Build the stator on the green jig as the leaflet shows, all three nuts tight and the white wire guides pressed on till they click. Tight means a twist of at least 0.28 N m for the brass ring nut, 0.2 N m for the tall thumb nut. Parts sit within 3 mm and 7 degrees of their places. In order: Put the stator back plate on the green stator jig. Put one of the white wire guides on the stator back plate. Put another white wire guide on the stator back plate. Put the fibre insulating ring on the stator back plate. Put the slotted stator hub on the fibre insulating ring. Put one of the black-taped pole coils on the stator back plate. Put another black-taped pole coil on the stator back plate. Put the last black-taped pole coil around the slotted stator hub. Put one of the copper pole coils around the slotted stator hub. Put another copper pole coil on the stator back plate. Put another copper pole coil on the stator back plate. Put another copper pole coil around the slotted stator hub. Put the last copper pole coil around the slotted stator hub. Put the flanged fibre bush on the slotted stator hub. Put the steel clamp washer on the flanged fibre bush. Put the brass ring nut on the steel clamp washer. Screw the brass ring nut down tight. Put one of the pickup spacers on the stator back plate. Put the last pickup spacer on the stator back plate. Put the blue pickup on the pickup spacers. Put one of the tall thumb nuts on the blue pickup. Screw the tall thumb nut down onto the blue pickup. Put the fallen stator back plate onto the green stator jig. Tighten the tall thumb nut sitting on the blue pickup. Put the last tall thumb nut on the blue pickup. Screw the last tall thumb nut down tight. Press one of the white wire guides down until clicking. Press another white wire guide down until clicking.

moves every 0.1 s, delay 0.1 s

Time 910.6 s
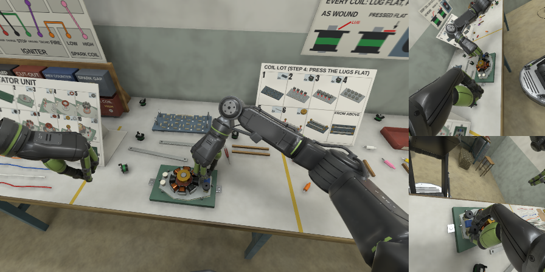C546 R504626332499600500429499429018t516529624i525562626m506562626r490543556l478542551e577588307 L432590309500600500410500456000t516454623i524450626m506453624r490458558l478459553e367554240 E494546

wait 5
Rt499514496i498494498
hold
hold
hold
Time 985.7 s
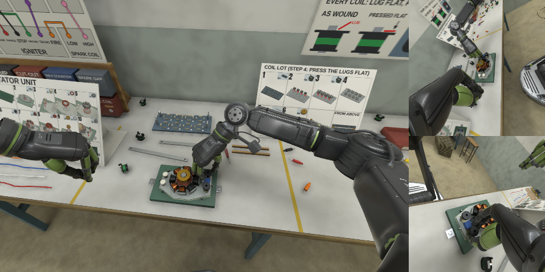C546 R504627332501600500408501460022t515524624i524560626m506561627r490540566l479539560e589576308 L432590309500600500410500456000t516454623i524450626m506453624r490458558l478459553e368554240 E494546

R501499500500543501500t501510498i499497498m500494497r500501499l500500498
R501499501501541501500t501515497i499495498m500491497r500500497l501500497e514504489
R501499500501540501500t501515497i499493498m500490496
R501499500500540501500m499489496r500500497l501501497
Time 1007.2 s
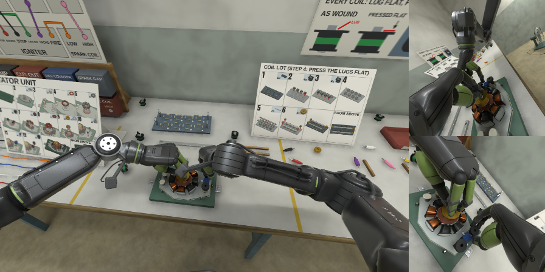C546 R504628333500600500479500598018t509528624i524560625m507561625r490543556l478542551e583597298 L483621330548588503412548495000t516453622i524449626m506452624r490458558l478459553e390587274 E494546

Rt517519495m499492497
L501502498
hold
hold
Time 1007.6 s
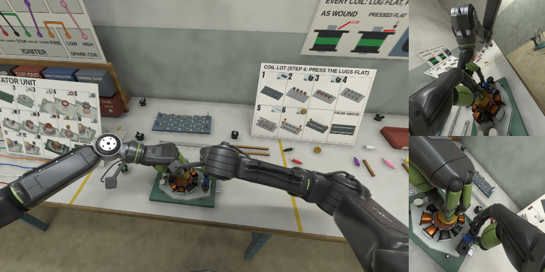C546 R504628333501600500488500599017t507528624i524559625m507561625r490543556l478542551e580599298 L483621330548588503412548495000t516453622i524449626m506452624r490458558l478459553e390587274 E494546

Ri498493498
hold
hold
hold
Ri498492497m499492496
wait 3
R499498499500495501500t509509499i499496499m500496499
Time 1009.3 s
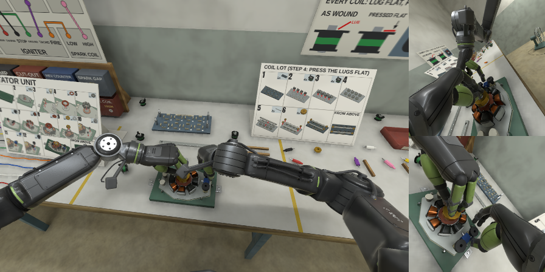C546 R503627333500600500469500595033t513522624i524570625m506570625r490541560l478540554e585596298 L484621329548588503412548495000t516453622i524449626m506452624r490458558l478459553e390587274 E494546

R501500499r500500502l501499504
R500501499500497500500t501501500i499500500r500500502
R500501499500481500500r500500502e516489500
R501500499500464500500r500500502
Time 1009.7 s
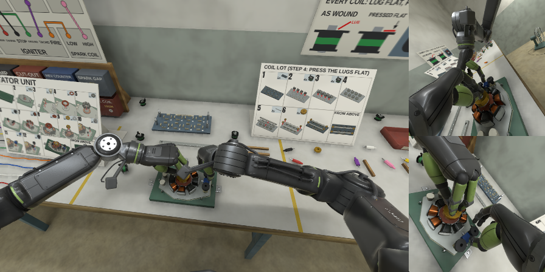C546 R503627333500600500464500593032t514523624i524570625m506570625r490541563l479539559e586596298 L484621330548588503412548495000t516453622i524449626m506452624r490458558l478459553e391587274 E494546

R502500499500456500500r500500502
R501499499500455500500r500500502
R500498499501455500500
R501498499501455501500
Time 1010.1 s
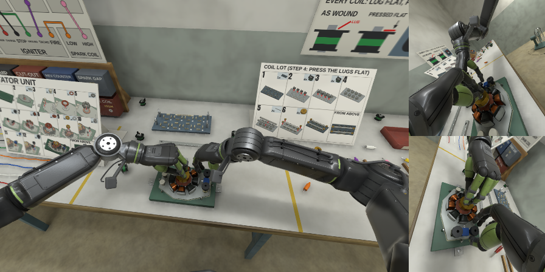C546 R503627332501600500415501552031t515524624i523570625m506570625r490541565l479539559e596587298 L483620330548588503412548495000t516453622i524449626m506452624r490458558l478459553e390587274 E494546

R501498499500455501500
R500498499500458501500
R500499499500475501500
R501500500500494500500
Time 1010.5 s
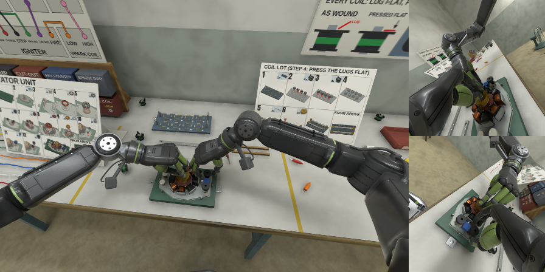C546 R504627332500600500400500492031t515524624i523570625m506570625r490541566l479539559e594582302 L484620329548588503412548495000t516453622i524449626m506452624r490458558l478459553e390587274 E494546

R501500499500501500500
hold
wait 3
Rt500504500i500495500m500496500
hold
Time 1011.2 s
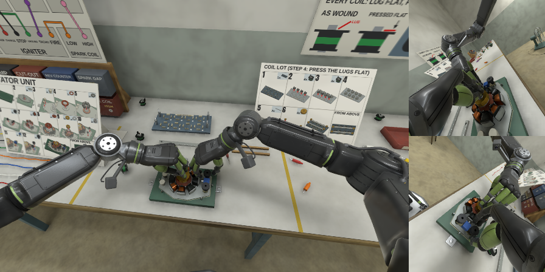C546 R504628332500600500400500491031t515524624i523570625m506570625r490541566l479539559e594582302 L484620329548588503412548495000t516453622i524449626m506452624r490458558l478459553e390587274 E494546

Rt500504500i500495500m500496500
Rt500499500i500495500m500496500
Ri500495500m500496500
Ri500494500m500496500
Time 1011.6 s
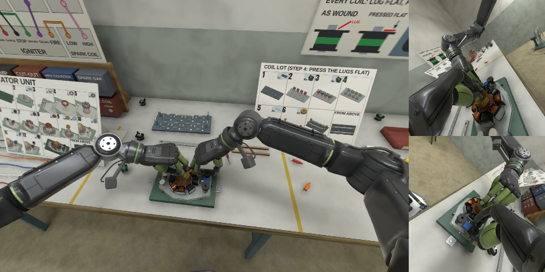C546 R504628332500600500400500491023t515526624i523564626m506565625r490541566l479539559e594582302 L484620329548588503412548495000t516453622i524449626m506452624r490458558l478459553e390587274 E494546

Ri500500499m500498500
Rt501509498i499496498m500497498
Rt502520495i499491497m500493497r500500497l500500498
Rt502523493i498488496m499491496
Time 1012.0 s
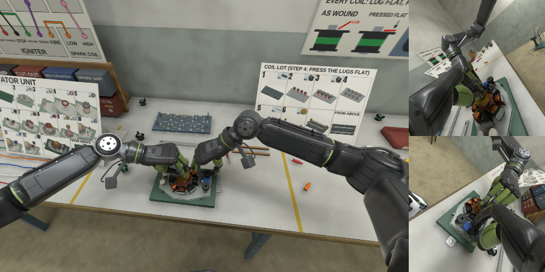C546 R504628332500600500400500491021t515526624i524562625m506562625r490541566l479539559e594582302 L484620329548588503412548495000t516453622i524449626m506452624r490458558l478459553e390587274 E494546

Rm499490496r500500497l501500497
Rt501522493i498488496m499489495r500500497
Rl501501498
R500499500500502500500t501523492i498487495m500488495r500500497l500500498
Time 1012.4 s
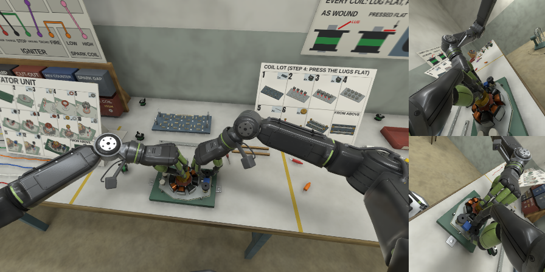C546 R504628332500600500400500491017t516528624i524560625m506562625r490541562l479539556e594582302 L484620329548588503412548495000t516453622i524449626m506452624r490458558l478459553e390587274 E494546

R500499500500507500500
R500499500500511500500t501525491r500501497l500500498
R501499500500513500500t502528490i497486495m500487494l500501498
R501499500501511500500t504530488i497485494m499485493l500501498
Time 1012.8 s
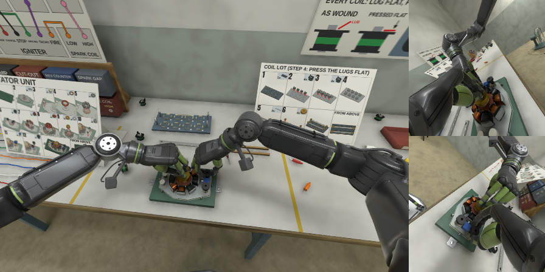C546 R504628332500600499400500501017t514528624i524559625m506562625r490541559l479539554e595582301 L484620330548588503412548495000t516453622i524449626m506452624r490458558l478459553e390587274 E494546

R500499500501507500500r499501498
Rl500501499
Rr500501499
hold
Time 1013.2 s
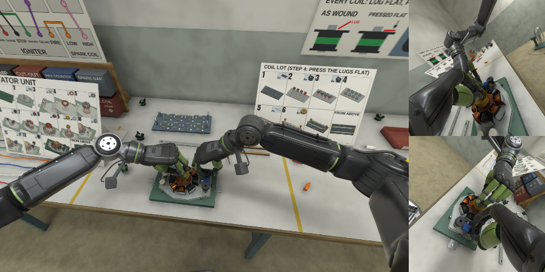C546 R504628332500600500401500512016t514529624i525559625m505561625r490542556l478541552e596582300 L483620330548588503412548495000t516453622i524449626m506452624r490458558l478459553e390587274 E494546

hold
R500499500500507501500
R500499500500514501500
R500498500500510500500
hold
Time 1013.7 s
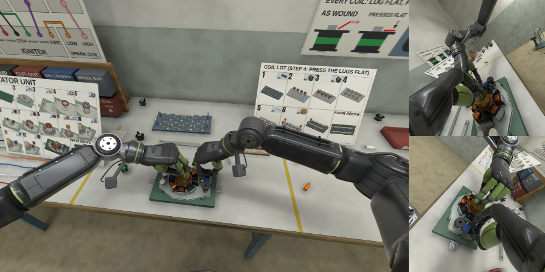C546 R504628332500600500402500522016t514529624i525559625m505561625r490542556l478541551e597583299 L483620330548588503412548495000t516453622i524449626m506452624r490458558l478459553e390587274 E494546

R500499500500501500500
hold
hold
R500499500500508500500
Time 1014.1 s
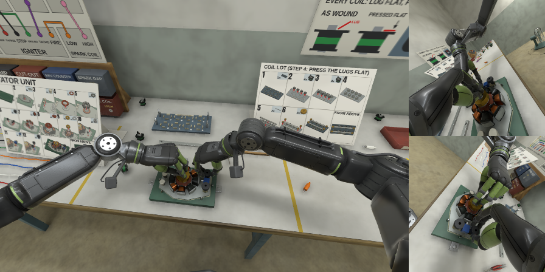C546 R504628332500600500403500525016t513529624i525559625m505562625r490542556l478541551e597583299 L484620330548588503412548495000t516453622i524449626m506452624r490458558l478459553e390587274 E494546

R500499500500514500500t506530488i496485494m501485493l500501499
R500498500500510500500
hold
hold
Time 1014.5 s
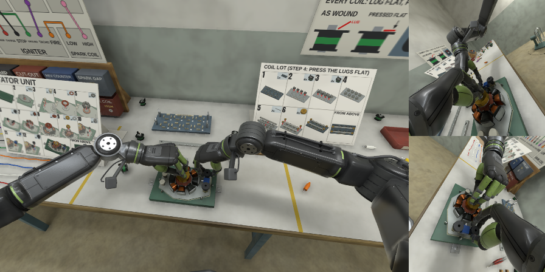C546 R504628332500600500407500538016t513529624i525559625m506562625r490542556l478542551e597584299 L484620330548588503412548495000t516453622i524449626m506452624r490458558l478459553e390587274 E494546

R501499499500508500500
R501499499500514500500t507530488i496484493r499501500
R501499499500510500500t508527490i496485494m499486494
R501499499500504500500t508522492i497487495m499488495
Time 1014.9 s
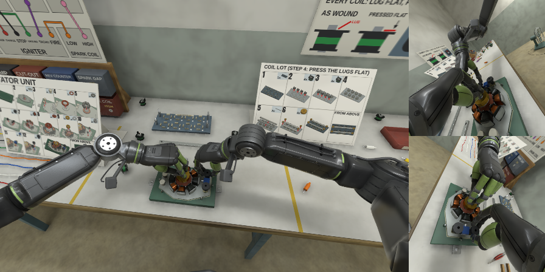C546 R504628332500600500412500548016t512529624i524559625m507562625r490543556l478542551e598585298 L484620329548588503412548495000t516453622i524449626m506452624r490458558l478459553e390587274 E494546

Rt509526491i497486495m499487494
Rt509529489i497484494m499485493
Rt507523493i497487495m499488495
Rt502508498i499496498m499496498
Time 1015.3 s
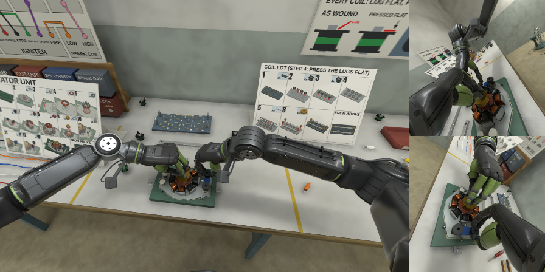C546 R504628332500600500414500551017t513529624i524559625m507562625r489543556l478542550e598585298 L484620329548588503412548495000t516453622i524449626m506452624r490458558l478459553e390587274 E494546

Rt500499500i500501500m500501500
Rt500497500i500503500m500503500
Rt500495500i500505500m500504500
Rt501493500i500510500m500507500r500498503l501498503
Rt502497500i499508500r500499503l500499503
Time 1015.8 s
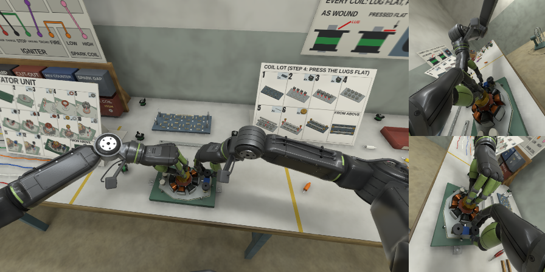C546 R504628332500600500414500551024t513526624i524563625m507566625r489543556l478542550e598585298 L484620329548588503412548495000t516453622i524449626m506452624r490458558l478459553e390587274 E494546

Ri499504500m500503500r500498506l501498506
Rr500499504l500499503
Rm500499500r500500502l501498503
Rt500501500r500500502l501499503
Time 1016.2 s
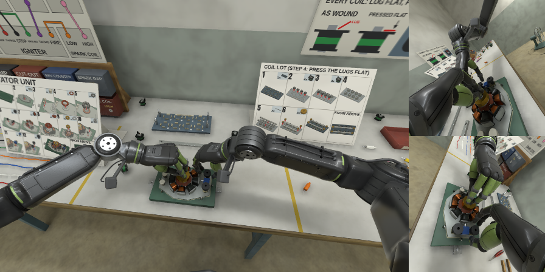C546 R504628332500600500414500551033t515522624i524571625m507571625r490541562l478540556e597585298 L484620329548588503412548495000t516453622i524449626m506452624r490458558l478459553e390587274 E494546

hold
Rr500500502
Rr500500502
R500498499
R500497499500497500500r500499501
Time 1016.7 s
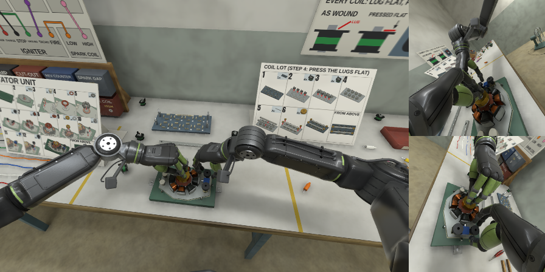C546 R504628332500600500414500551032t515523624i524571625m507570625r490541565l479539559e597585298 L484620329548588503412548495000t516453622i524449626m506452624r490458558l478459553e390587274 E494546

R499498499501482500500l500500501
R500499499501466499500
R500499500500459500500
R500499500500461500500
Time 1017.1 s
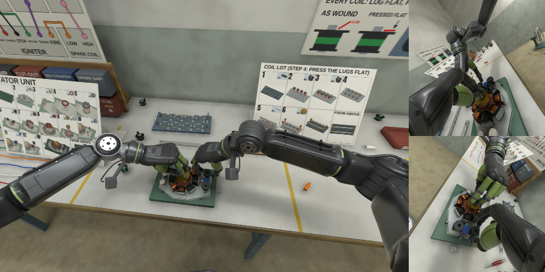C546 R504627332501600500404501526032t515523624i524571625m507570625r490540566l479538560e597583299 L484620330548588503412548495000t516453622i524449626m506452624r490458558l478459553e390587274 E494546

R500500499500477500500
R500500499500494500500
hold
hold
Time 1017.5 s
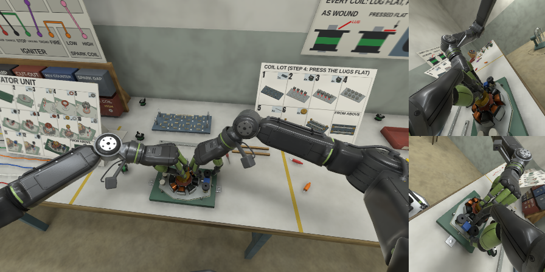C546 R504627332500600500400500491032t515523624i524571625m507570625r490540566l479539560e594581302 L484620329548588503412548495000t516453622i524449626m506452624r490458558l478459553e390587274 E494546

R501500499
hold
Rt500504500i500495500m500495500
hold
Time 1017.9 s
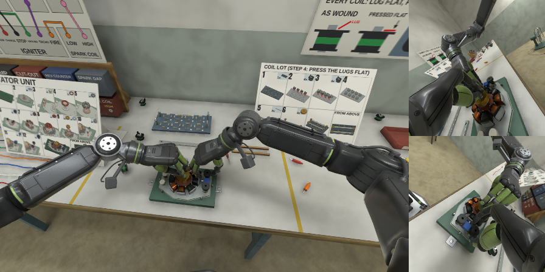C546 R504628332500600500400500491032t515523624i524571625m507570625r490540566l479539560e594581302 L484620329548588503412548495000t516453622i524449626m506452624r490458558l478459553e390587274 E494546

Ri500495500m500495500
Rt500498500i500495500m500495500
Ri500495500m500495500
Ri500495500m500499500
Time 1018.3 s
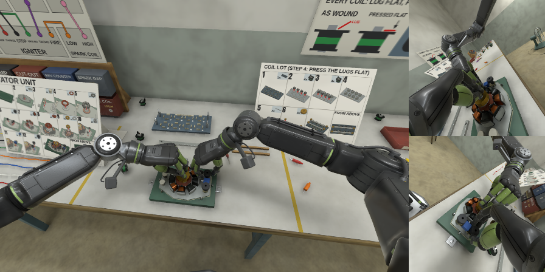C546 R504628332500600500400500491023t515526624i524564626m507564626r490540566l479539560e594581302 L484620329548588503412548495000t516453622i524449626m506452624r490458558l478459553e390587274 E494546

Ri500495500
Ri500498499m499498499
Rt501512498i499494498m499492497r500500499l500501499
Rt502524493i498489495m499487494r500500497l501500497
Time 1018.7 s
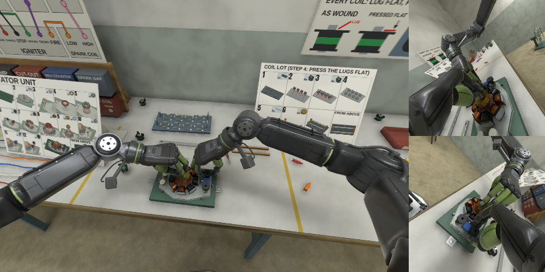C546 R504628332500600500400500491022t515524624i524560626m506563626r490540566l479539560e594581302 L484620329548588503412548495000t516453622i524449626m506452624r490458558l478459553e390587274 E494546

Rt503531489i497484494m499484493l501500497
Rt503529489r500500497l501501497
Rt503529489i497484494m500484493r500500497l501501497
R501499499500501500500
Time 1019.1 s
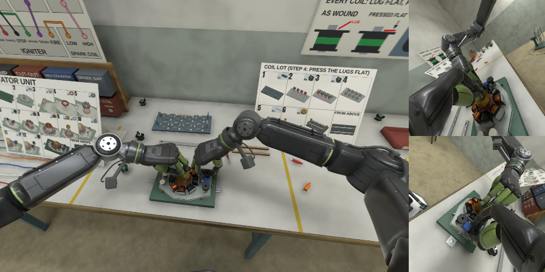C546 R504628332500600500400500491017t515528624i524559625m505561625r490540562l479540556e594581302 L484620329548588503412548495000t516453622i524449626m506452624r490458558l478459553e390587274 E494546

R501499499500506501500r500500497l500500498
R501499499500510501500
R501499499500512500500r500501497l500500498
R500499499500512500500
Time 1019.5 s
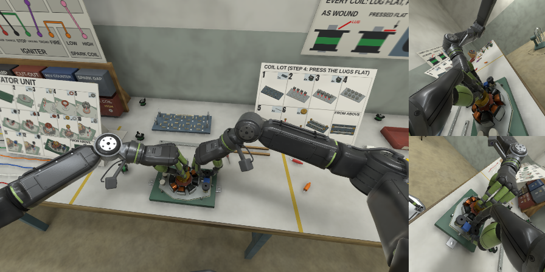C546 R504628332500600500400500502017t514528624i524559625m507561626r490540559l479540554e595582301 L484620329548588503412548495000t516453622i524449626m506452624r490458558l478459553e390587274 E494546

R501499499500508500500
Rt506530489m498483492r500501499l500501499
hold
hold
R500498499500508500500t508529489i497486494m498482491r500501499l500501499
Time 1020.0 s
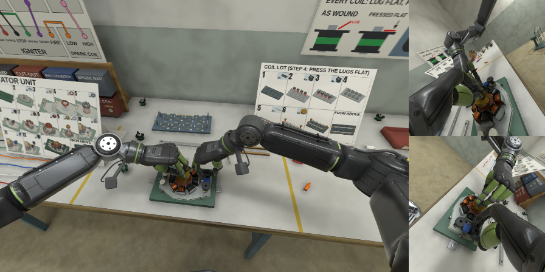C546 R504628332500600500401500512017t512528624i524558625m508561626r490541557l478541552e597582300 L484620329548588503412548495000t516453622i524449626m506452624r490458558l478459553e390587274 E494546

R500498499500514500500
R501499499500510500500
hold
Rt510530488r499501500
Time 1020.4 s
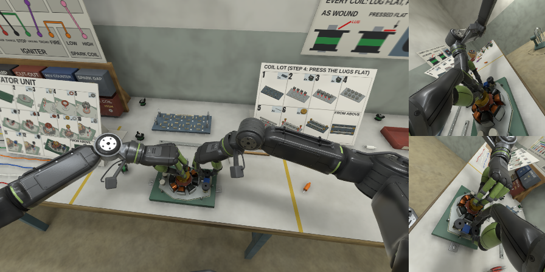C546 R503628332500600500403500524017t512528624i524558625m509562626r490542556l478542551e597582299 L484620329548588503412548495000t516453622i524449626m506452624r490458558l478459553e390587274 E494546

hold
R501498499500502500500
R501498499500508500500t511530488m496481490
R501499499500514500500e502499499
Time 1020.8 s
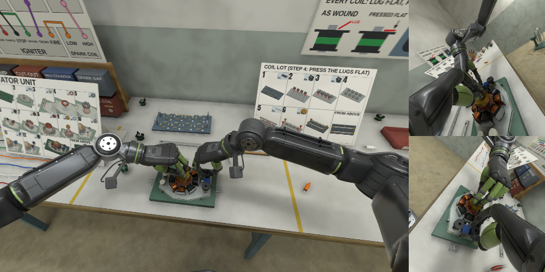C546 R504628332500600500404500527017t512528624i524558625m509562626r490543556l478542551e598582299 L484620329548588503412548495000t516453622i524449626m506452624r490458558l478459553e390587274 E494546

R501499499500511500500
Rm500483491
hold
hold
R500499499500508500500
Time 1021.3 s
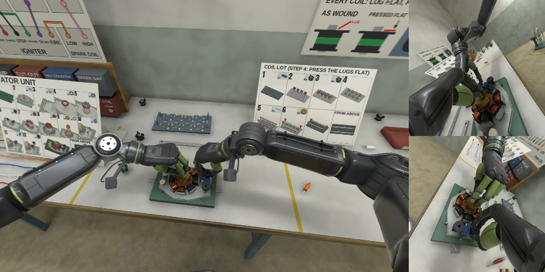C546 R504628332500600500408500538016t513529623i524558625m505561625r490543556l478542551e598582299 L484620329548588503412548495000t516453622i524449626m506452624r490458558l478459553e390587274 E494546

R500499500500514500500
R501498499500511500500
hold
hold
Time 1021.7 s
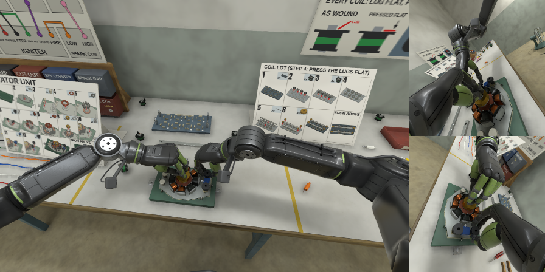C546 R504628332500600500413500550016t513529623i524558625m505561625r490543556l478542551e598584298 L484620329548588503412548495000t516453622i524449626m506452624r490458558l478459553e390587274 E494546

R500499500500506500500
R500498500500511500500
R501498499500508500500
Rt511530489i497485494
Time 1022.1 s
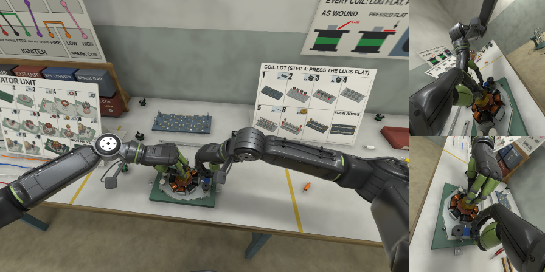C546 R503628332500600500418500557016t513528623i524558625m505561625r490543556l478542551e597585298 L484620329548588503412548495000t516453622i524449626m506452624r490458558l478459553e390587274 E494546

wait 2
Rt506516495i498492497m500491496
Rt500500499i499500500m500499500
Rt500498500i500502500m500502500
Rt501496500i500504500m500503500
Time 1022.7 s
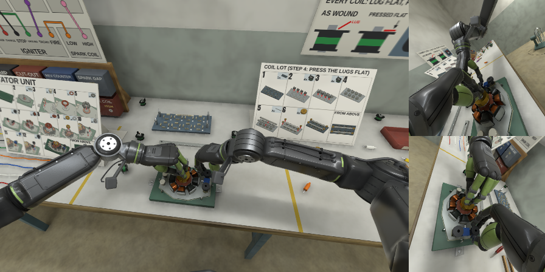C546 R504628332500600500419500559019t512527623i524559625m505563626r490543556l478542551e597585298 L484620329548588503412548495000t516453622i524449626m506452624r490458558l478459553e390587274 E494546

Rt502493500i500510499m500507499r500499502l500499501
R500499500t502495501i500511500m500507500r500500504l501497503
Rt502499501i500507500m501504500r500499504l501498505
Ri500502500
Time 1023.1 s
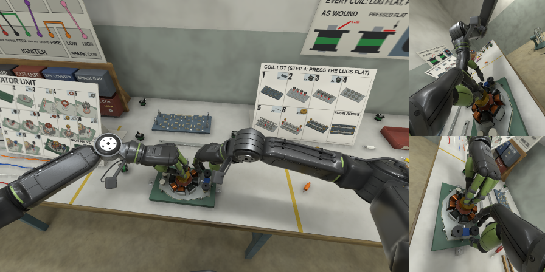C546 R504628332500600500419500559034t514521624i524570625m506570625r490542559l478539553e597585298 L484620329548588503412548495000t516453622i524449626m506452624r490458558l478459553e390587274 E494546

Rt501502500r501497504
Rr500499505l500500502
Rr500499504
Rl500500502
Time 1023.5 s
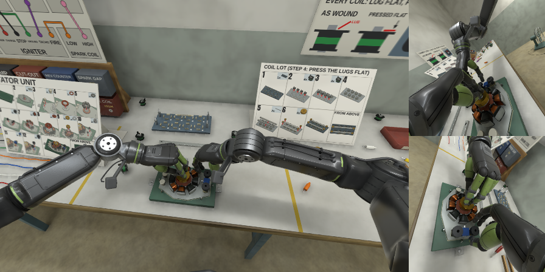C546 R503628332500600500419500559033t515523624i524571625m506570625r490540564l478539557e597585298 L484620329548588503412548495000t516453622i524449626m506452624r490458558l478459553e390587274 E494546

Rr500500501
Rl501500502
R501497499
R500497499501490500500
R500498499501473500500e503483506
R500499500500462500500
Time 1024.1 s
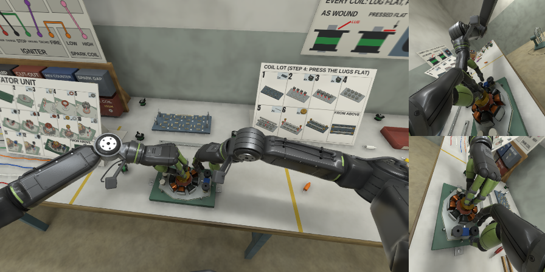C546 R503627332500600500416500554033t515523624i524571625m506570625r490540566l479539559e597584298 L484620329548588503412548495000t516453622i524449626m506452624r490458558l478459553e390587274 E494546

R501499500500459500500
R500499499500460500500
R500499499501475500500
R500500499
